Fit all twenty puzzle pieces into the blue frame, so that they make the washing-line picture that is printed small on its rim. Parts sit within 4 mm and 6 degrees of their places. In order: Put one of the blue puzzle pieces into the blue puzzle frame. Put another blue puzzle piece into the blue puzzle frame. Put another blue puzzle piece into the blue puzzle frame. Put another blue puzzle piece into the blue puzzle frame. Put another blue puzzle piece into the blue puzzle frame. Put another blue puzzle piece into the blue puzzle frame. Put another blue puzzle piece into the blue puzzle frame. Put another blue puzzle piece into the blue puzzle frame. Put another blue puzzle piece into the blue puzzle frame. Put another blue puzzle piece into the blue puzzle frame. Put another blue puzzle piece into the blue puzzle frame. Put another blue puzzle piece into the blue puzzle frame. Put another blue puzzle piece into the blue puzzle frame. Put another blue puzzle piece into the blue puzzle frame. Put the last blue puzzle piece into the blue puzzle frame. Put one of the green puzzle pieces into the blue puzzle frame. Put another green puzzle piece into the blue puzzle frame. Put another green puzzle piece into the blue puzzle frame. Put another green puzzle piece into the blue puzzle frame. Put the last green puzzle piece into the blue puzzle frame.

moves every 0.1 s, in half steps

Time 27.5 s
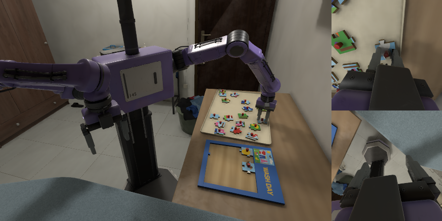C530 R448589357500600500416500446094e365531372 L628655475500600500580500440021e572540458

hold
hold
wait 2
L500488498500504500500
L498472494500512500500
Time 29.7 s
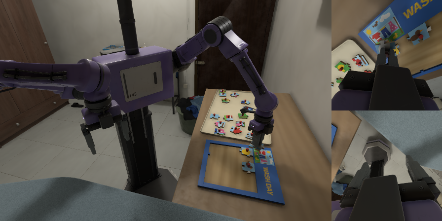C530 R448589357500600500416500446094e366531372 L589643408500600500407500463011e544524438

L433502386500596500500
L435506388498596502500e479530469
L441514398498594502500e485538470
L449524412498588500500e493540474
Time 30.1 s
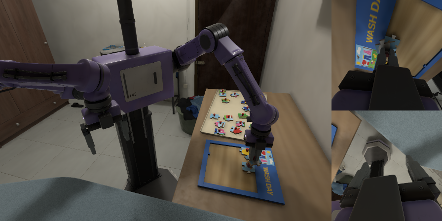C530 R448589357500600500416500446094e365531372 L578644387500600500403500524011e540529432

L462532437498574500500e503540480
L475538459498558500500
L489532482500538500500
L496524494500520500500
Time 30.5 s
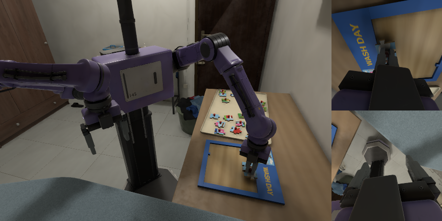C530 R448589357500600500416500446094e365531372 L572650378500600500420500560011e541537429

L500512498500508500500
hold
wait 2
L500502502
L498504502
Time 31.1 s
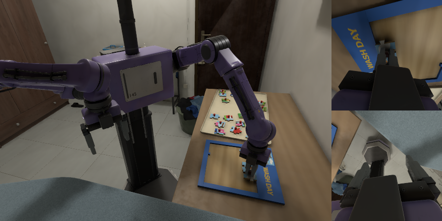C530 R448589357500600500416500446094e365531372 L572652378500600500422500563011e541538429

L498508502
L500510502
L500514500
L500516500
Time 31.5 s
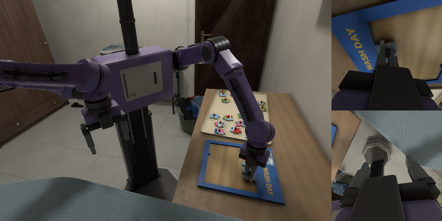C530 R448589357500600500416500446094e366531372 L572654378500600500422500563011e541539428

L500512500
hold
hold
hold
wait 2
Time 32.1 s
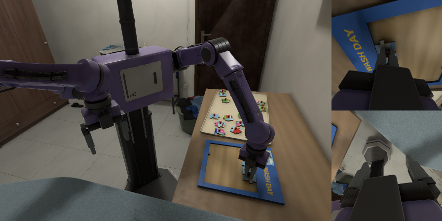C530 R448589357500600500416500446094e365531372 L572655378500600500422500563011e541540428

L500502500500500500519
hold
hold
hold
L500492502
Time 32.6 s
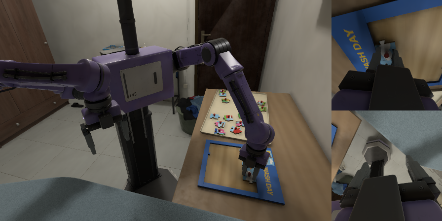C530 R448589357500600500416500446094e366531372 L572655378500600500422500563030e541540428

L500476504500496500500
L503458518500490500500
L505442538500484500500
L510444574500476500500
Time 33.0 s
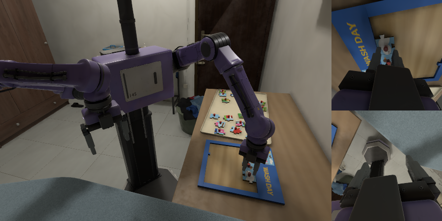C530 R448589357500600500416500446094e366531372 L572649381500600500419500559030e541534430

L515454612500466500500
L520472641500460500500
L521488655500456500500
L523496657502456502500
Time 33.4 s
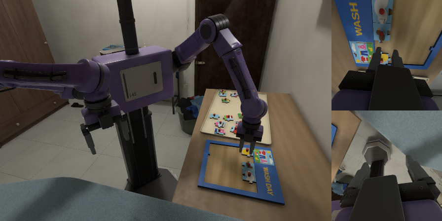C530 R448589357500600500416500446094e366531372 L575643403501600499408501539030e542520440

L521500657502456502500
L521500657502456500500
L521502659502456500500e530470565
L521500659502456500500e532474569
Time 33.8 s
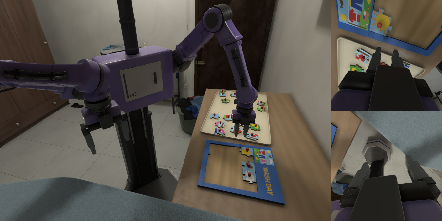C530 R448589357500600500416500446094e366531372 L579643432500600500401500512030e547512453

L521500657500456500500e536480575
L521500657500456500500
L521502657502456500500
L521502657502456500500
